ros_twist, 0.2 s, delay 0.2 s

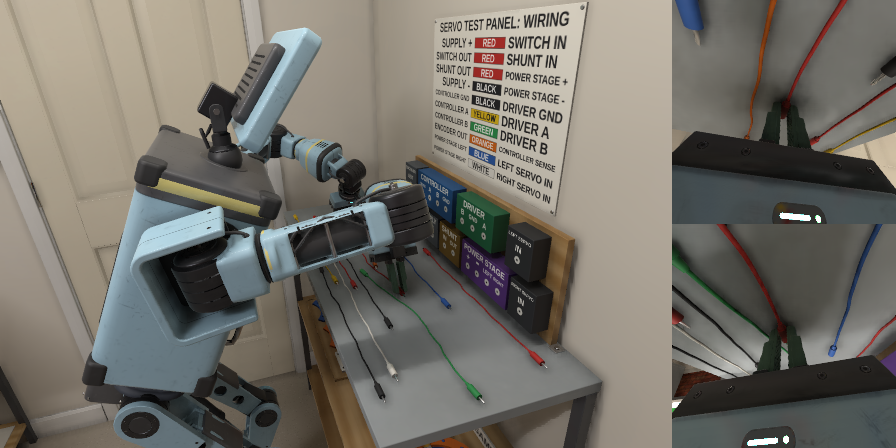R 470 -61 15, 1 -43 -90, 100 3 0, 11. L 459 389 16, -4 42 -91, -99 -11 -1, 11. Base. Camera 135 -879 594, 20 89 -41, 96 -26 -7

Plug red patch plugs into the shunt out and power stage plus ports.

right_twist: {linear: {x: 0.000, y: 0.014, z: 0.141}, angular: {x: 0.07, y: -0.06, z: 0.15}}
right_gripper: {position: 0.000}
left_twist: {linear: {x: -0.001, y: -0.062, z: 0.137}, angular: {x: 0.01, y: -0.03, z: -0.16}}
left_gripper: {position: 0.000}
cmd_vel: {linear: {x: 0.000, y: 0.000}, angular: {z: 0.00}}
